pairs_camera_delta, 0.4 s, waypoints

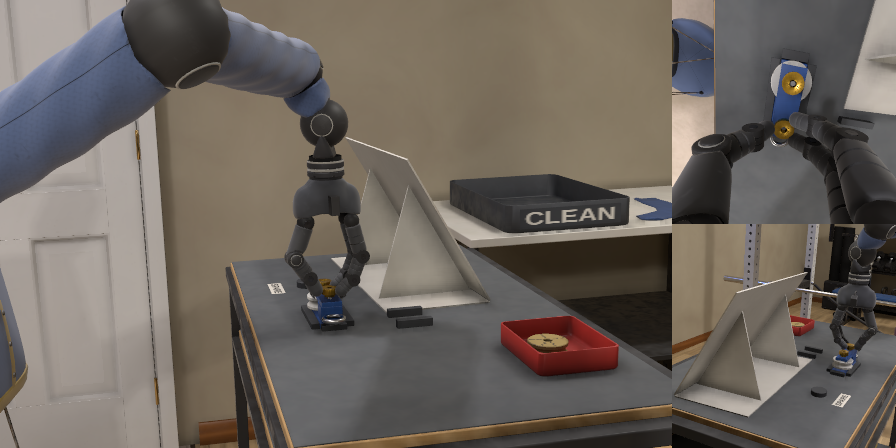R -11 98 1437, 3 98 20, 95 -9 28, 17, tips 0 -24 177, 15 16 177, -15 16 178. Camera 464, -3 -98 -20

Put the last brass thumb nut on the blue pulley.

position x=-1 y=+0 z=+0 rotation rx=-0.2 ry=-8.1 rz=-1.4 grip=+4 thumb thumb_x=+0 thumb_y=-2 thumb_z=+0 index index_x=+0 index_y=+2 index_z=+0 middle middle_x=+0 middle_y=+3 middle_z=+0
